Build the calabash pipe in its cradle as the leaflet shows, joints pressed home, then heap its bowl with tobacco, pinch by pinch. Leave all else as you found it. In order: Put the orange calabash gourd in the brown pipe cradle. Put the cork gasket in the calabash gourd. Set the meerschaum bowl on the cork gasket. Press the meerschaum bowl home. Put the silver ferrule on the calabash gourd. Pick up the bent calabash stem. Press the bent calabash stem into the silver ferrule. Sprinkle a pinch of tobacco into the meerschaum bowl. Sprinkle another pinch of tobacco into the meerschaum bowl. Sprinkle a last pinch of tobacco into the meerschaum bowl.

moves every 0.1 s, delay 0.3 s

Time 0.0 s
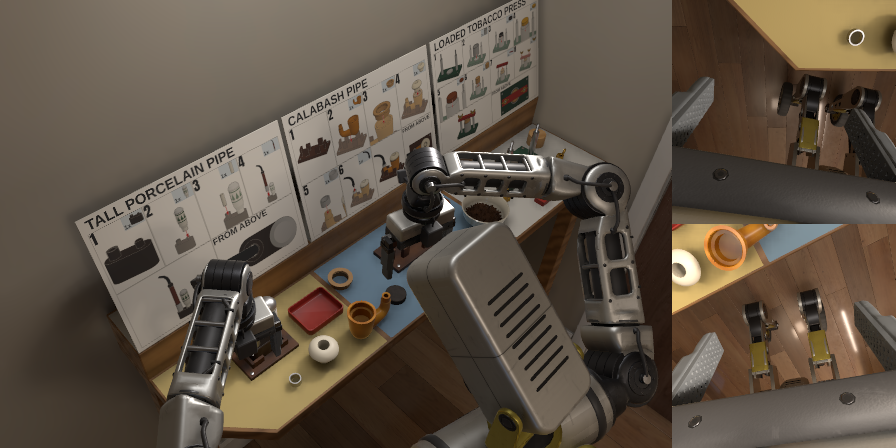C545 R532715443500600500587500550110e603672444 L457724394500600500587500550110e455674322

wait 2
L499500498
L497499496
L496498493501499499500
L495498491501499498500e500503489
L494498489501499498500e501503487
L493498487501499498500e500505485
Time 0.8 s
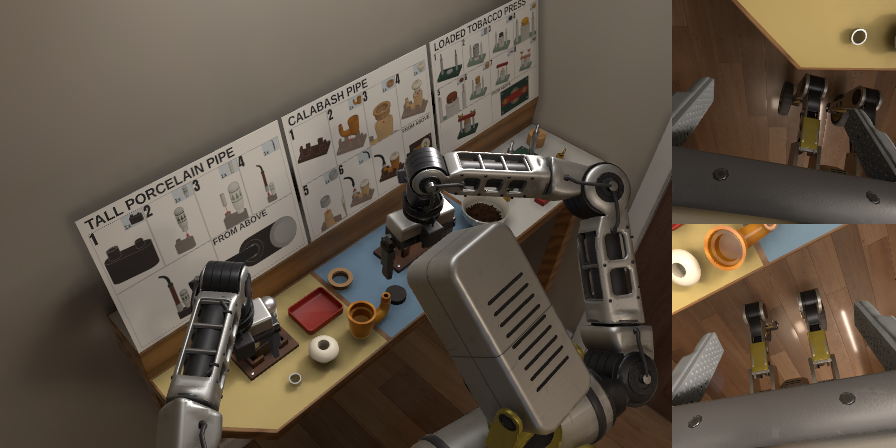C545 R532715443500600500587500550110e603672444 L457724392500600500587500550110e454674321

L493499484502499497500e500508482
L493499482502499496500e500509480
L493500481502499495500e499512480
L494501480502500495500e498515479
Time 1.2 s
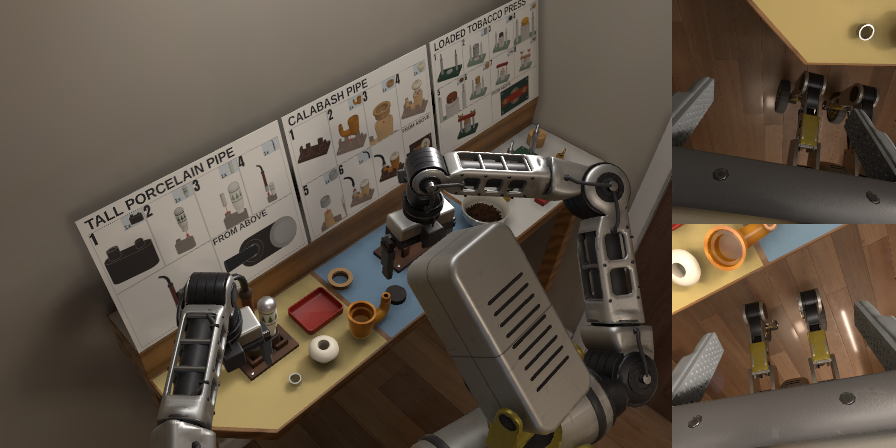C545 R532715443500600500587500550110e603672444 L454723387503600502586496551110e454676315

L496503480503501494500e498518479
L498505481504502493500e498520479
L500506482504503492500e497523481
L502507484504505492500e497525483
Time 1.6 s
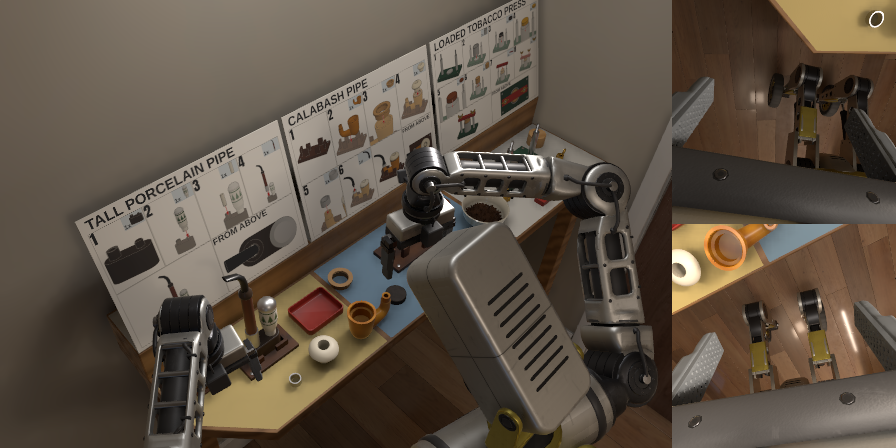C545 R532715443500600500587500550110e603672444 L451723379511599506585488552110e454682306

L504509486504506491500e496527486
L505510489505506491500e496527489
L506511493505506491500
L507511497504505492500
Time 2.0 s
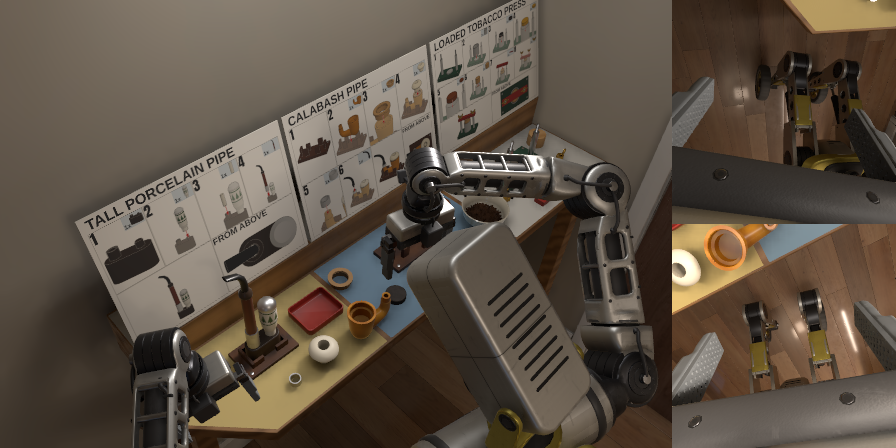C545 R532715443500600500587500550110e603672444 L451726371523596512585474545110e452692298

L507510500504504493500
L506509503503502494500e493526504
L506508507502501494500e491526508
L506508511501500495500e491522512
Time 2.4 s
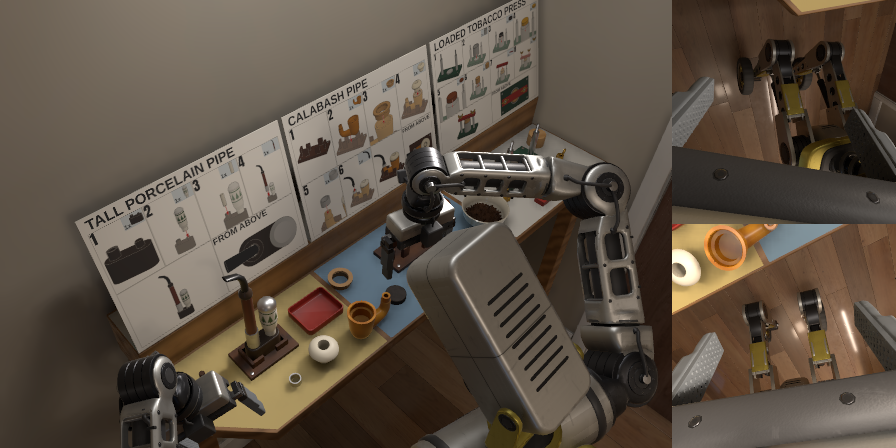C545 R532715443500600500587500550110e603672444 L454731369537592516584460536110e450705294

L506507513500499496500e492519514
Re500500500 L506505515499498497500e491516517
L507503516499499498500e491512519
Re499500500 L509502519498500499500e491509522
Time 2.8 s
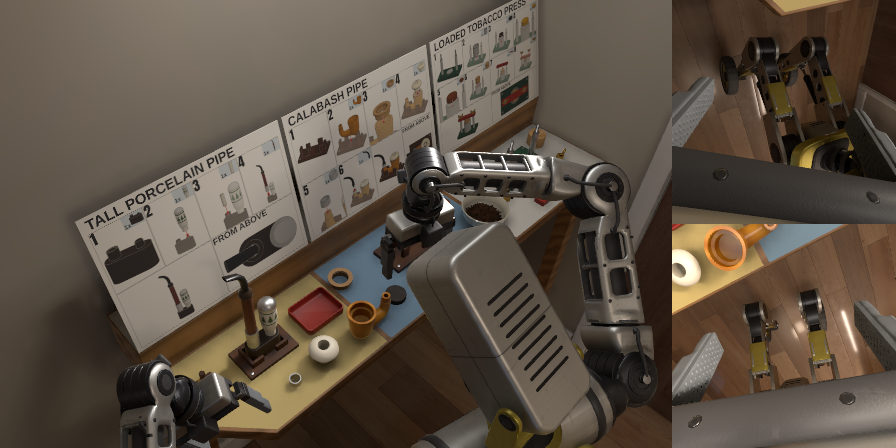C545 R532715443500600500587500550110e603672444 L457734372544588519581452534110e447715297

L509501519497500500500e490505523
L509499518497501501500e491501523
L509498517497501503500e493497522
Re500498500 L509497517497501504500e494493522
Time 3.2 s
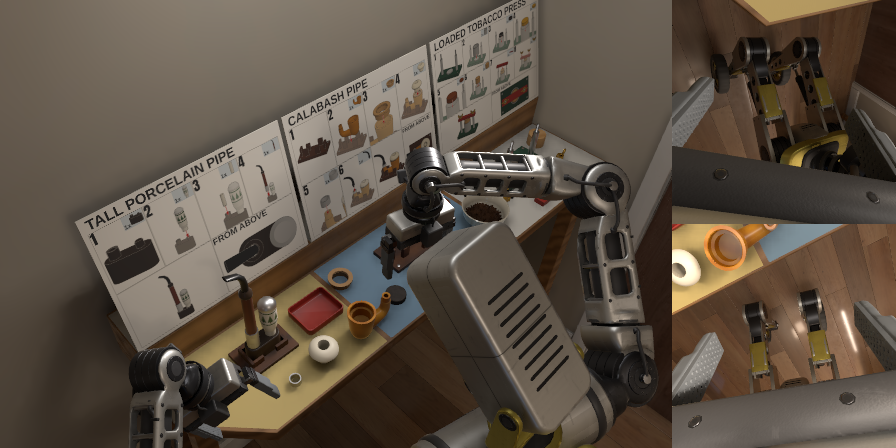C545 R532715443500600500587500550110e603672444 L460736380546587517579451536110e443721305

Re500499499 L509496516497501505500e495490522
L508495515497500507500e497489522
L508494513496500508500e498485521
L507493512496500508500e499482520
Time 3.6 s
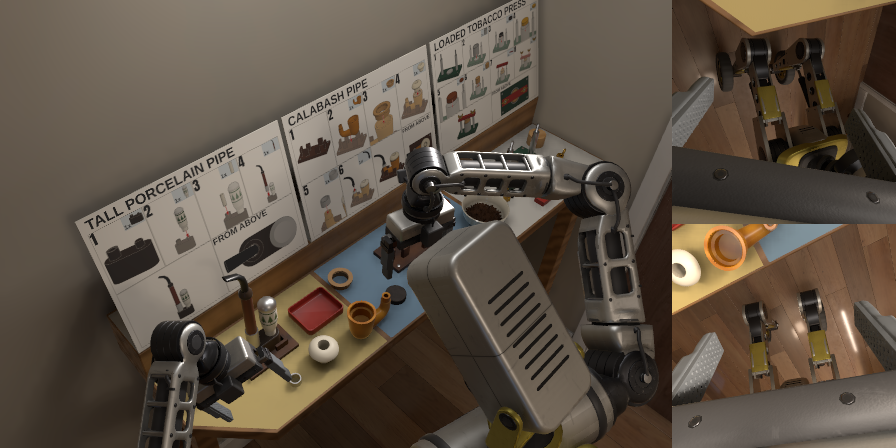C545 R532715443500600500587500550110e603671444 L464735387543590512582456537110e440719316

L505492511497499508500e500482517
L503493509497498509500e501481515
L502493507497498509500e502481512
L502493506497498509500e503481512
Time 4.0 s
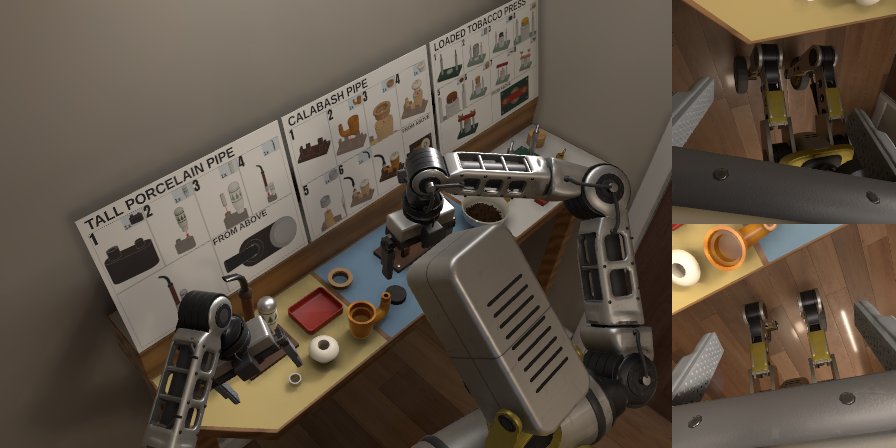C545 R532715443500600500587500550110e603672444 L467732393532595506586469539110e439713325

L501493505498498509500e503483509
L500493505498497509500e503484507
L499493504498497508500e504484506
L499493503499497507500e504485504
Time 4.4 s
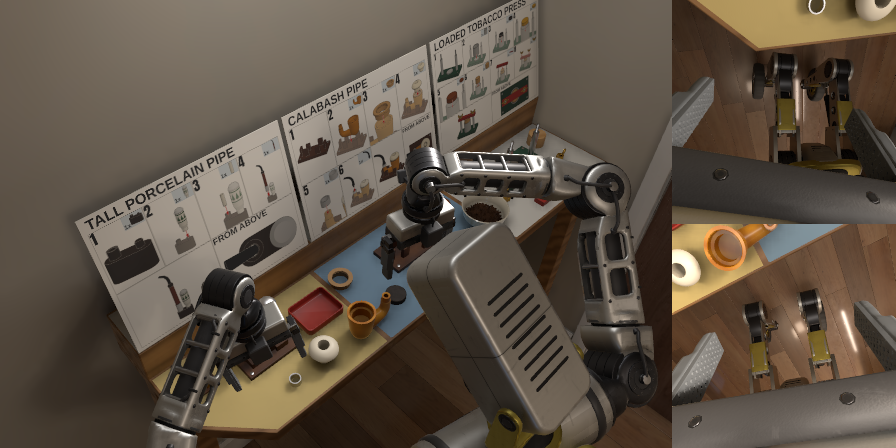C545 R532715443500600500587500550110e603672444 L468729396518598503589483543110e440705331

L499494502499497506500e504486502
L499495501499498505500e503489502
L498496501500499504500e503492502
L499497501500499503500e502494501
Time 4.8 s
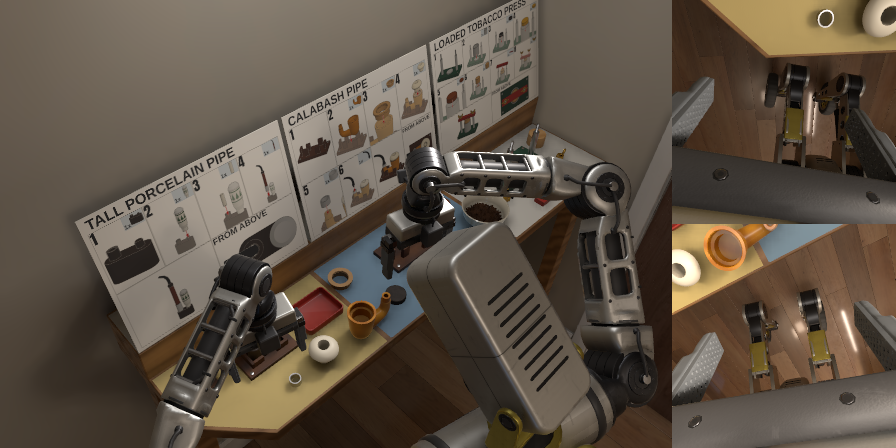C545 R532715443500600500587500550110e603672444 L468726397506600501588494547110e441698334

L499498501500499502500e502496501
hold
L500500500
hold
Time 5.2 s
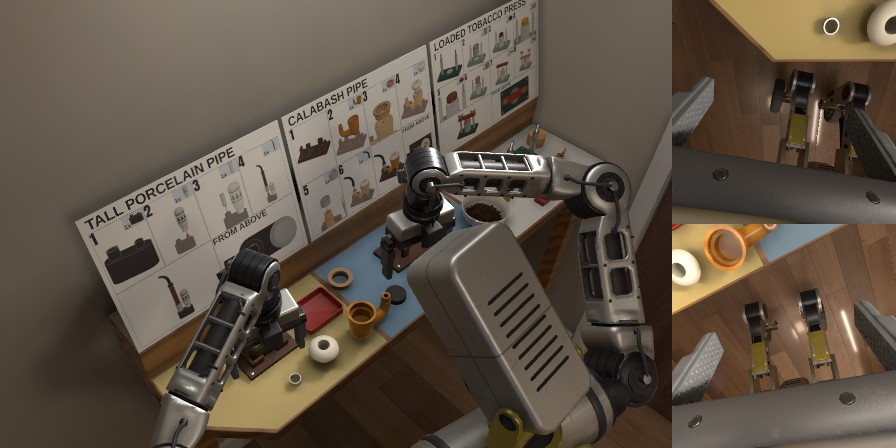C545 R532715443500600500587500550110e603671444 L467724398501600500587499549110e442694334

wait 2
B499500498
B493500489
B483500475
L501499499500500501500 B472501460
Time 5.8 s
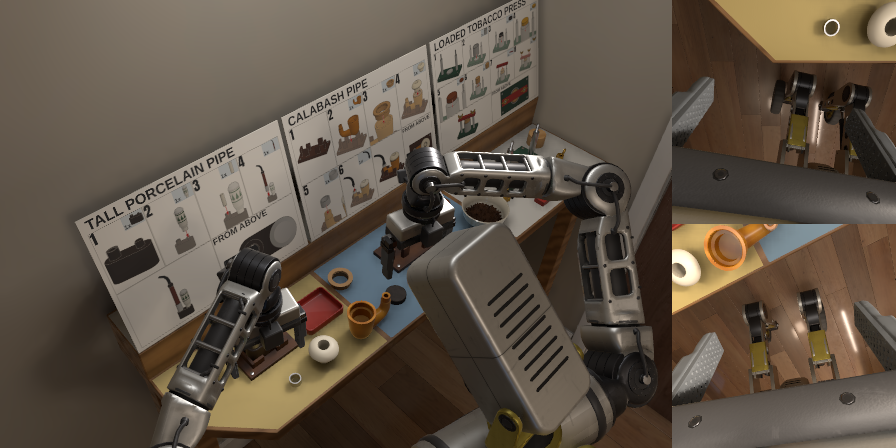C545 R532715443500600500587500550110e603672444 L467724398500600500587499549110e443694334

R502499499 B464502448
L501499500 B458502438
R501500500 B453503431
B450503428
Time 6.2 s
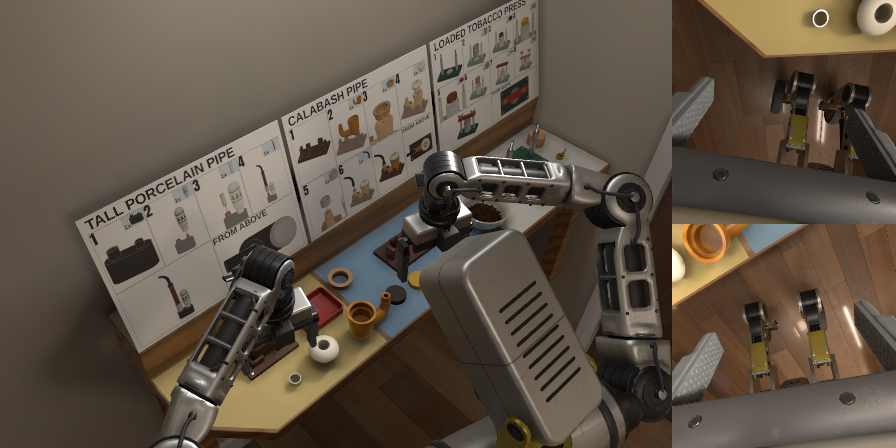C545 R542715440500600500590500543110e613672435 L474724399500600500590500543110e445694337

L500500500 B451503428
B453503430
B457503436
B464502446
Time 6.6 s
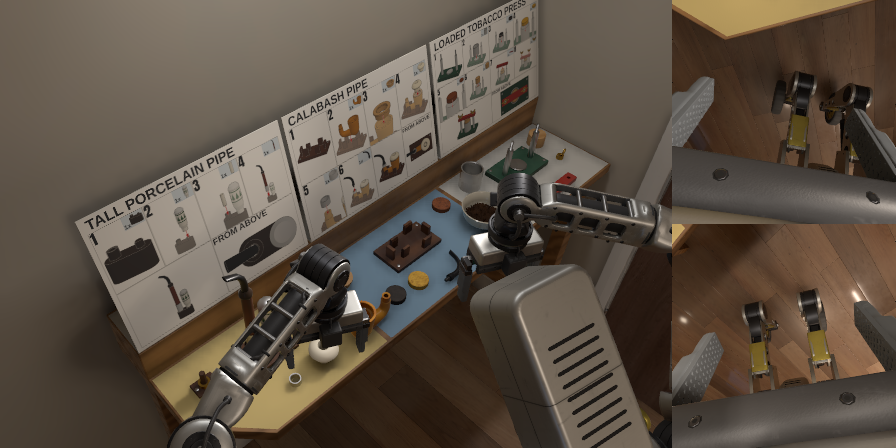C545 R569715425500600500597500525110e638672406 L494724399500600500597500524110e454694344

B472502458
L499501501 B481501471
R499500501 B491500486
R498500501 L499500500 B500500493
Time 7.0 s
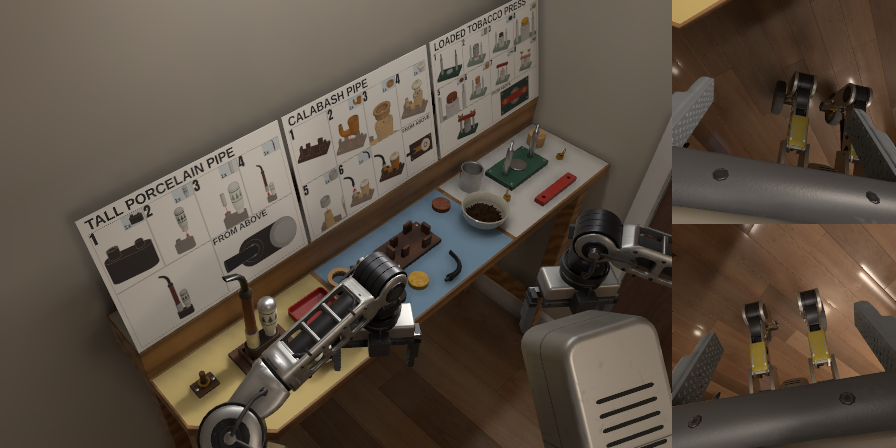C545 R591715405500600500600500505110e655672375 L513724394500600500600500505110e463694349

B506500488
B510500476
R502500500 L501500500 B515499464
B519499454
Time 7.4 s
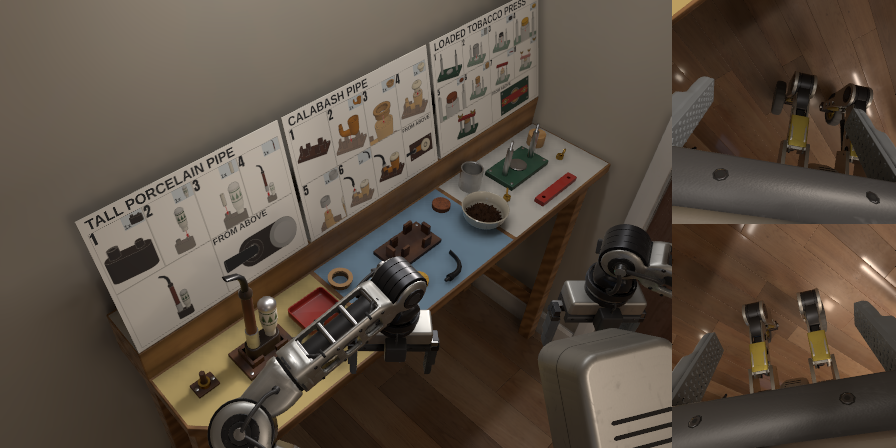C545 R597715400500600500600500500110e659672365 L518724393500600500600500499110e465694351

B523499445
B526498437
R501500500 L501500501 B528498431
B530498426
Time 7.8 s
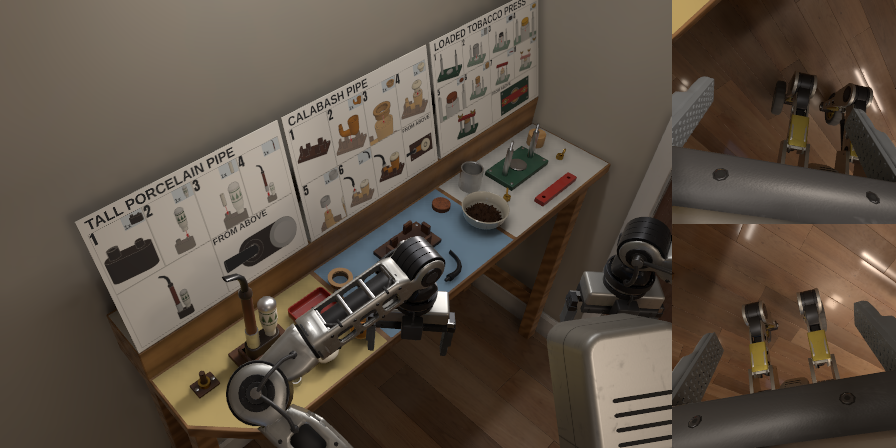C545 R607715404500600500599500490110e665672363 L528724405500600500599500490110e471694368

B532498423
B533498421
B533498422
B531497424
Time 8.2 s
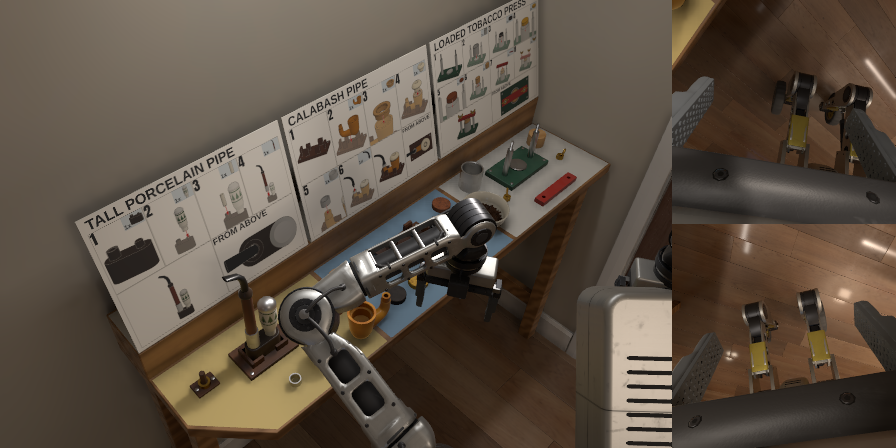C545 R629715408500600500595500470110e678672356 L552724426500600500595500469110e489694401

B530497428
B527498434
B524499442
B521499450
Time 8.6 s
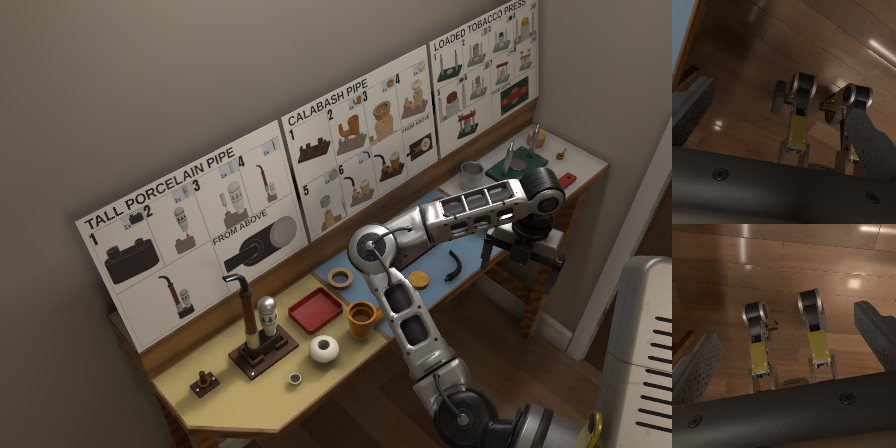C545 R655715408500600500585500448110e690672346 L584724443500600500585500448110e516694434

B517500459
B513500469
R498500500 L498500500 B508500481
hold
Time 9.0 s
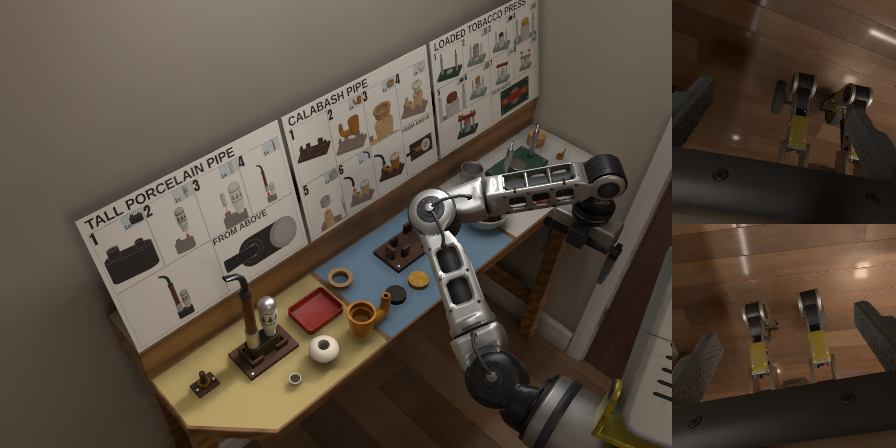C545 R674715403500600500575500434110e698672336 L610724451500600500575500433110e543694454

R499500501 B501500504
B503500513
L500500500 B507500521
L500500500 B510500529
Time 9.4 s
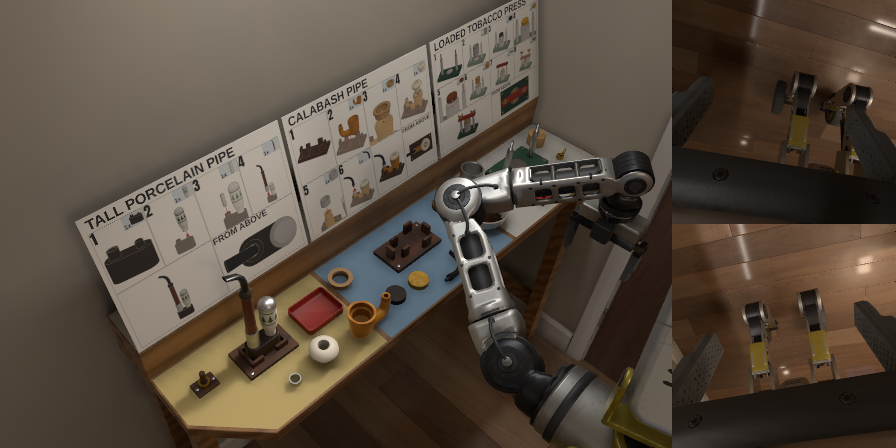C545 R680715401500600500570500429110e700672333 L620724453500600500570500429110e552694460

L499500500 B512500538
B514501546
R499500501 B516501553
B518501560
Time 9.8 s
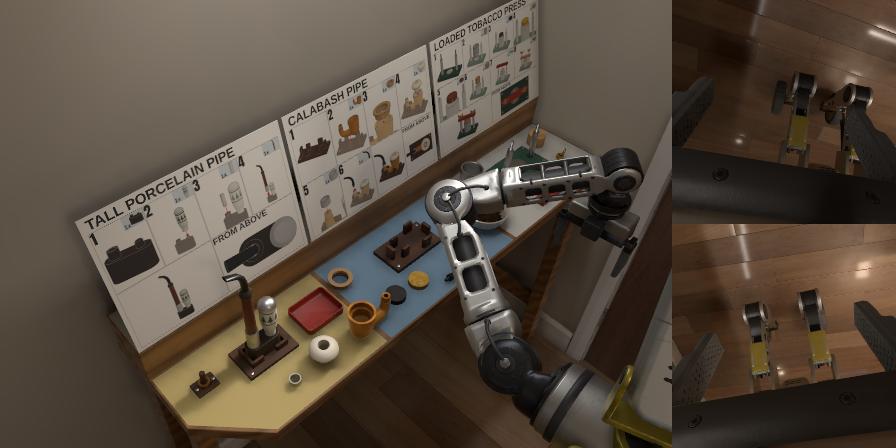C545 R678715408500600500574500433110e702672341 L615724455500600500574500433110e547694458

B520501566
L499500500 B522501570
B523502574
B523502578
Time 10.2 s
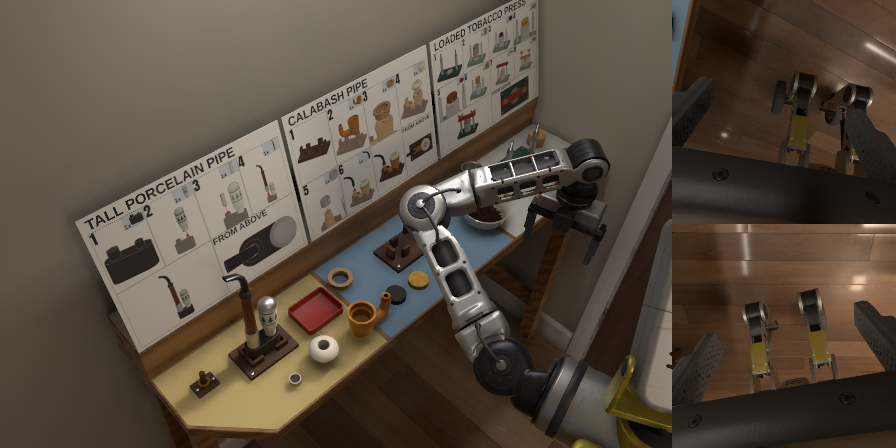C545 R671715425500600500584500446110e705672362 L601724462500600500584500446110e534694454

B524502580
L500500500500499500500 B525502582
B525502582
B524502581
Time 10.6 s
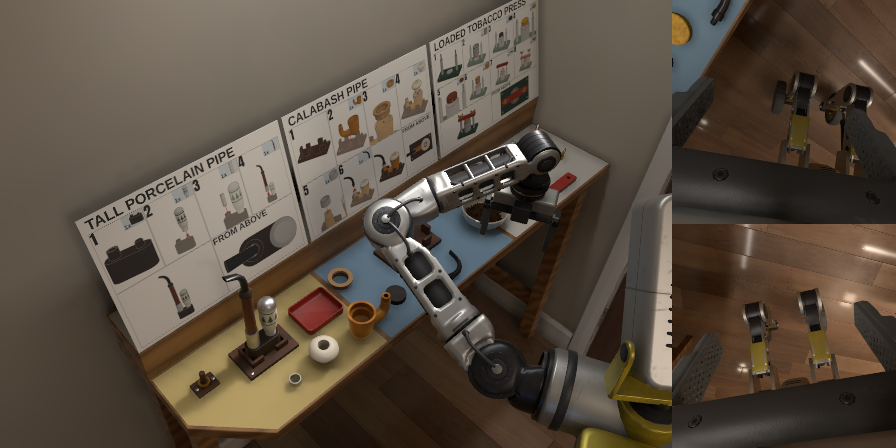C545 R657715447500600500594500466110e704672393 L581724467500600500594500466110e517694445

B524502580
B523501578
B522501574
B521501569
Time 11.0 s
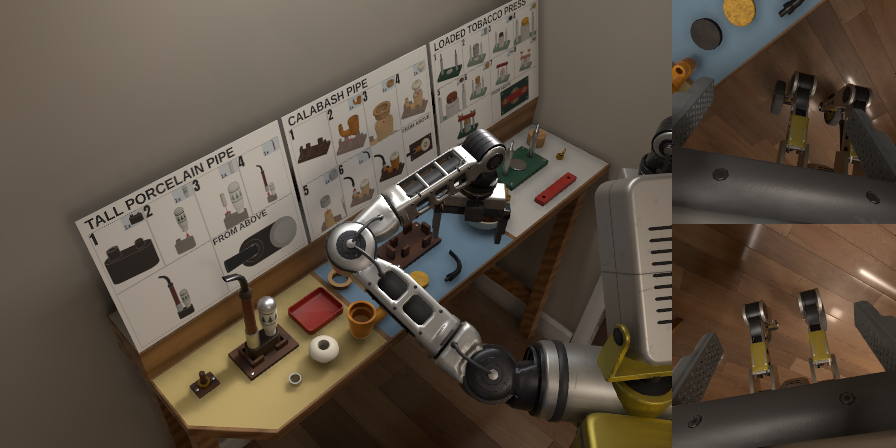C545 R636715467500600500599500490110e695672426 L557724468500600500600500491110e501694430

B520501564
B518501558
B515501552
B513501544
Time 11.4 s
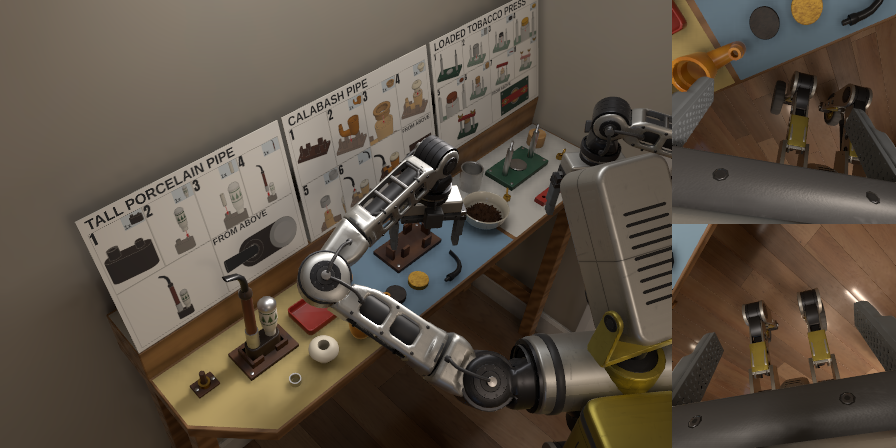C545 R614715480500600500599500512110e680672454 L537724463500600500599500513110e490694414

B511501537
B509500528
R501500500 B506500520
L501500501 B503500511
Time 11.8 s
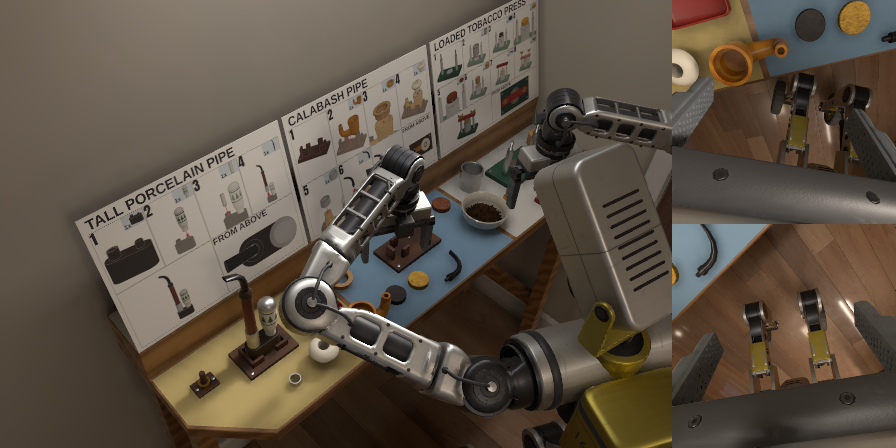C545 R596715486500600500596500528110e666672470 L523724457500600500596500529110e484694401

L501500501500501500500
hold
hold
hold
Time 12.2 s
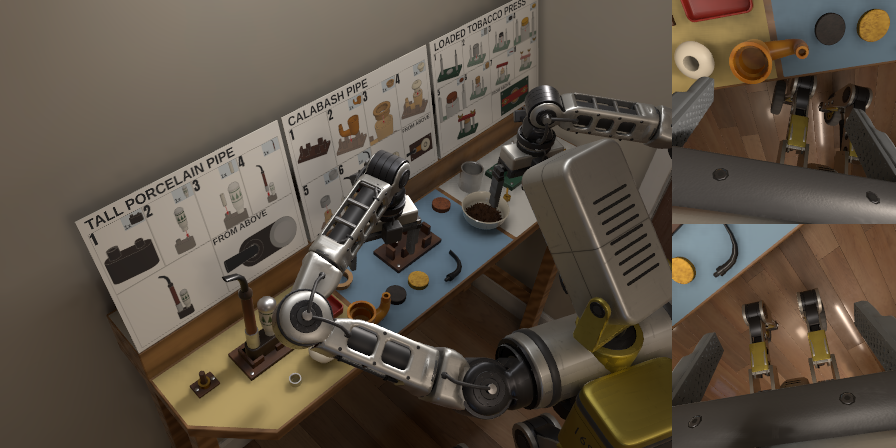C545 R589715488500600500594500534110e659672477 L517724454500600500594500535110e483694395

hold
B504500510
B510500526
B516501541
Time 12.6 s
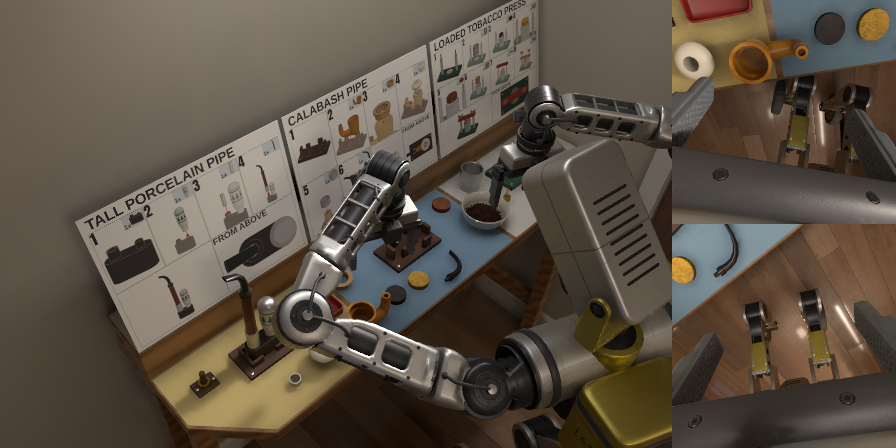C545 R589715488500600500594500534110e660672477 L518724454500600500594500534110e483694396

L499501500 B517501546
R499500500 L499500499 B514500539
B508500521
L501499500
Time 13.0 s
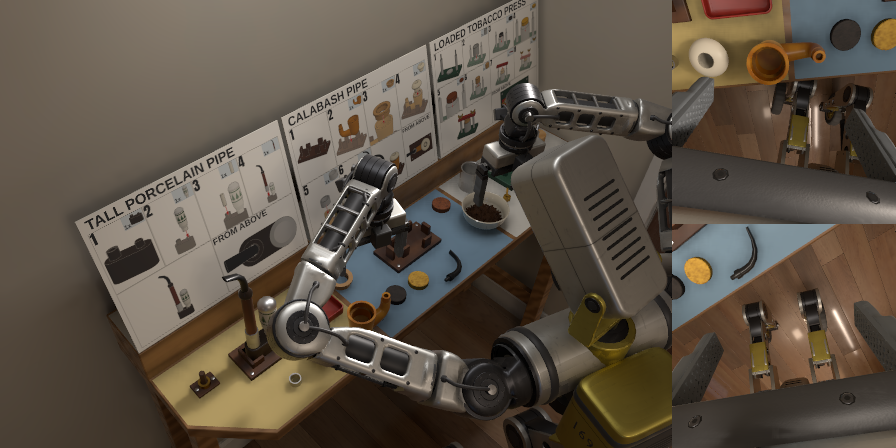C545 R579715490500600500591500542110e652672483 L510724450500600500591500542110e481694391

R501500500 L501500501
hold
hold
R500500500 L500500500
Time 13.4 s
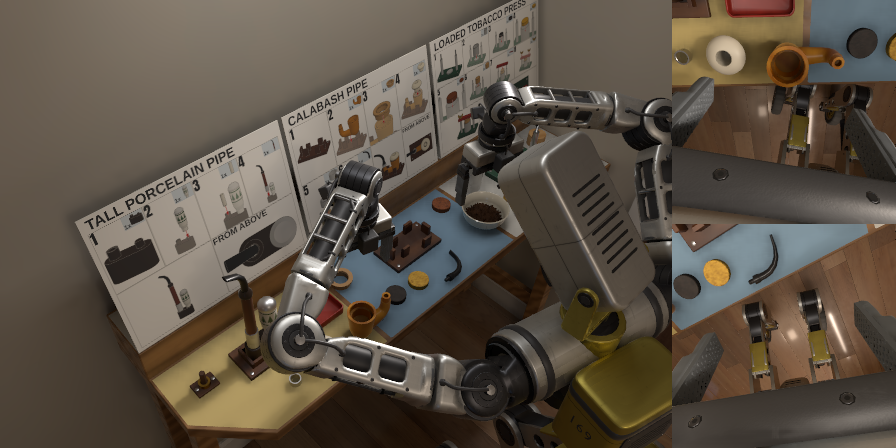C545 R572715491500600500588500547110e643672490 L506724447500600500588500547110e480694385

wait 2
R510506507 L500504500500507500497
R521513514 L501509500500515500492
R531519521 L502513500500521500500
R536522524 L502516499500526500495
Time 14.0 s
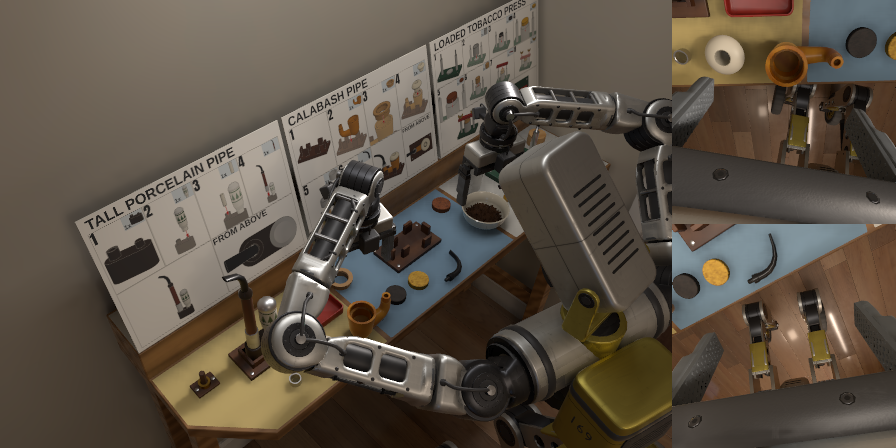C545 R572715491500600500588500547110e643672490 L506724448500600500588500547110e480694385

R538524525e537516506 L502517498500528500500
R537524525e535515503 L502517499500528500495
R531519520 L502517499500528500500
R523514515 L502517499500528500495
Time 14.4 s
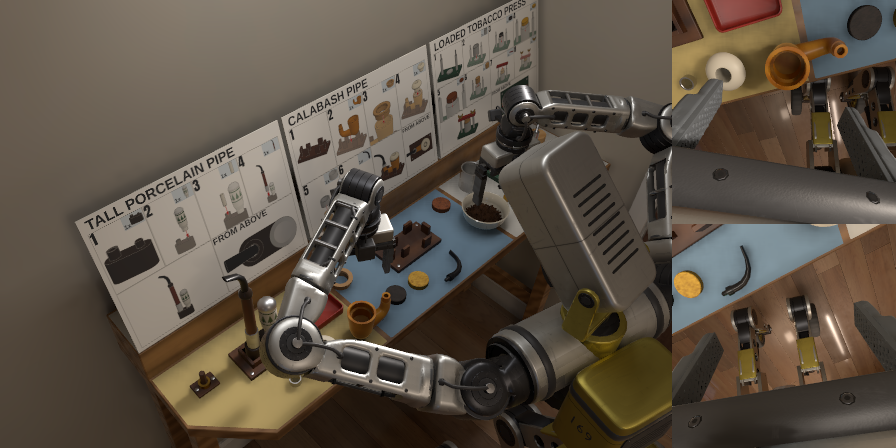C545 R584722499500600500588500547110e656678494 L507729447500600500598500519097e479697385

R512507508 L502517499500528500500
L502517499500528500495e499505498
L502517499500528500500
L502516499500527500500
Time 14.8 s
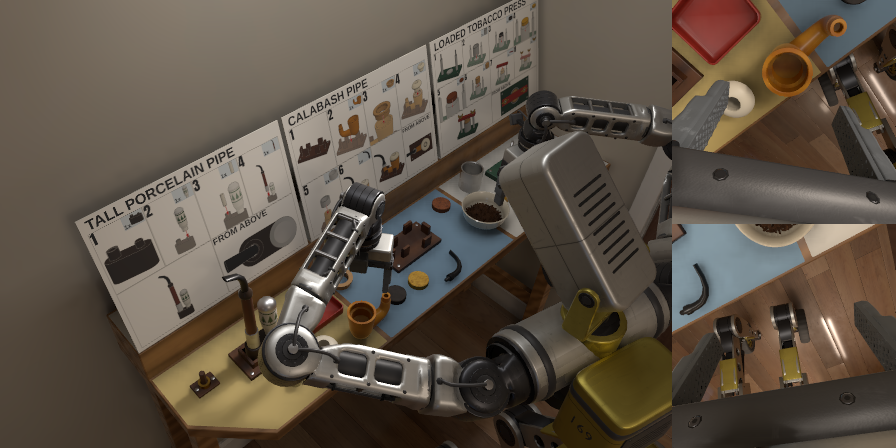C545 R598731508499600500588501547110e668684495 L508737447500600500597500477087e478701384

L501513499500522501500
L501509500500516500500
L501505500500508500500
L500502500500502500497
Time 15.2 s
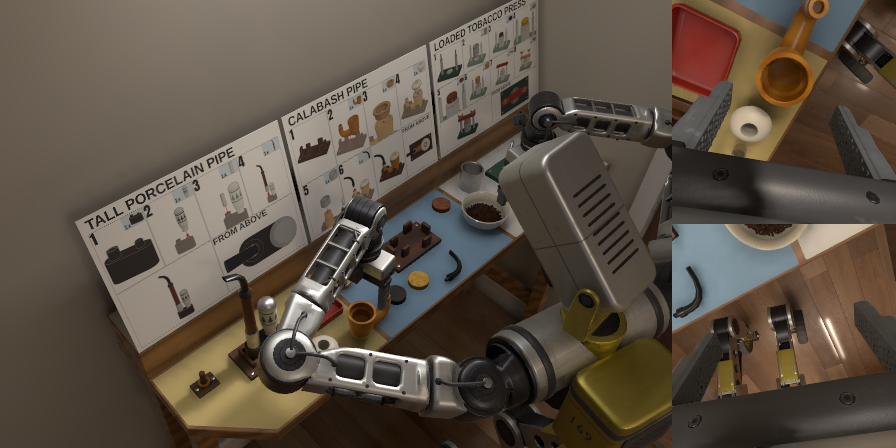C545 R599731508500600500588500547110e669684495 L509744446500600500579500439082e477704383

L500500500500500500497
hold
hold
hold
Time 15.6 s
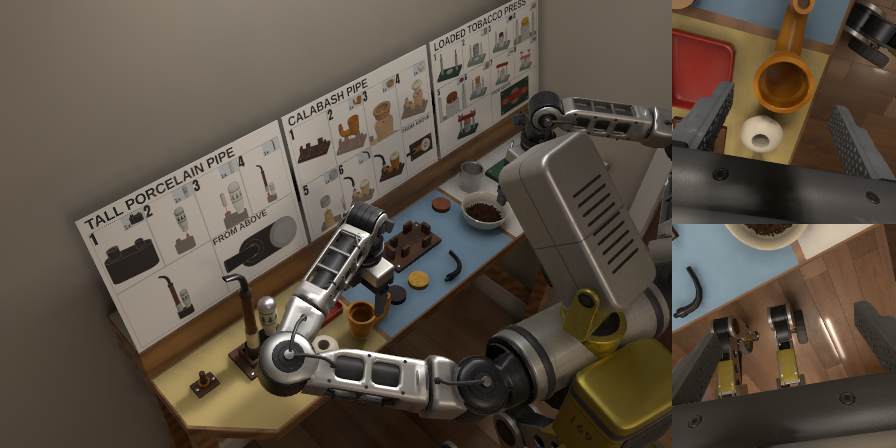C545 R599731508500600500588500547110e669684495 L509747446500600500569500428079e477706383

L500509499
L500519499500500500497
L500524499
L500525499
L500522500
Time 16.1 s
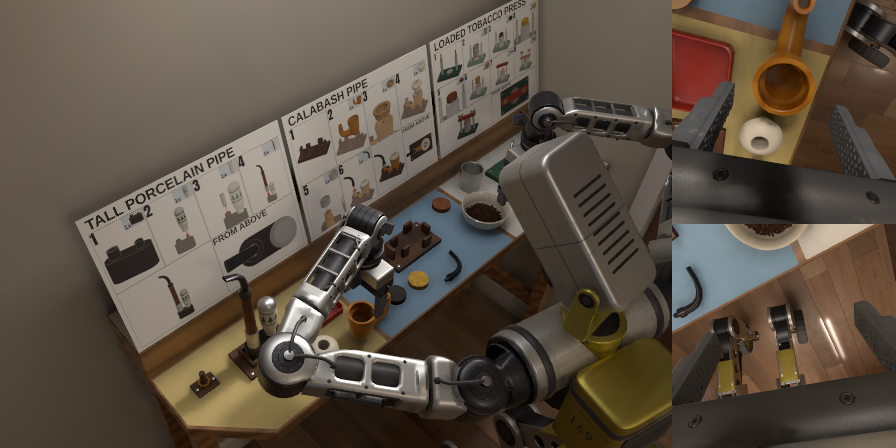C545 R599731508500600500588500547110e669684495 L509749446500600500569500428076e477706383

L500518500
L500510500
L500503500
hold
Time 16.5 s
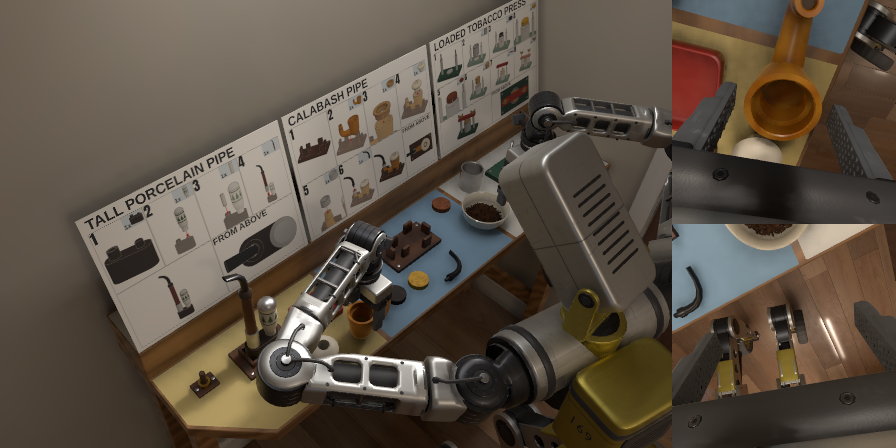C545 R599731508500600500588500547110e669684495 L509759446500600500569500428076e476710382

L500500500500500500460
L500500500500500500460
L500500500500500500464
hold
hold
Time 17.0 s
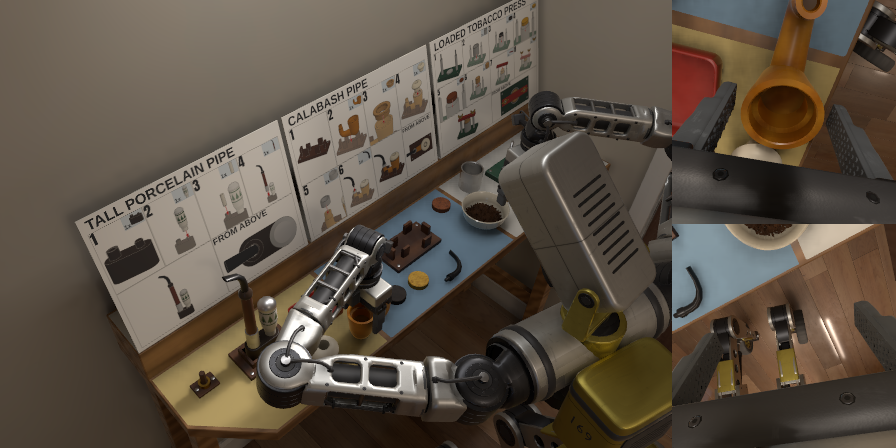C545 R599731508500600500588500547110e669684495 L509761446500600500569500428071e476711382

hold
L500487500
L501474501500498500500e502487503
L503471506500492501500
L506476511500485500500
L508485516500479500500
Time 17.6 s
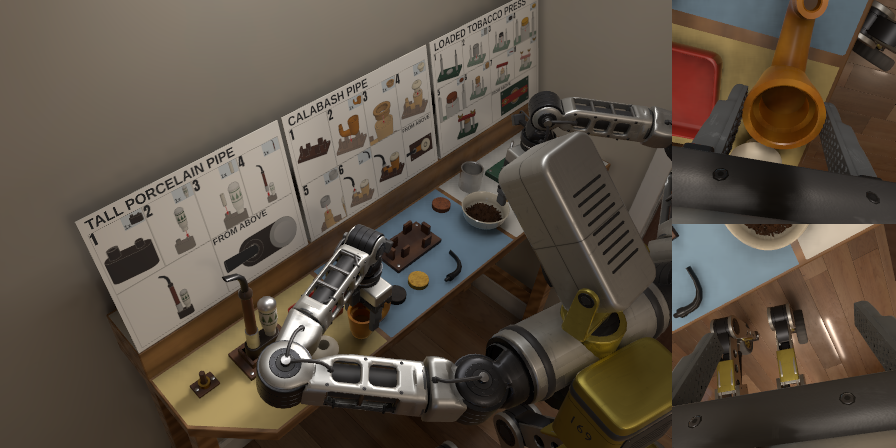C545 R599731508500600500588500547110e669684495 L509759446500600500569500428059e476710382

L510492520500474500500
L511495522500471500500
L512496522500471500500
L512496522500471500500e508489523
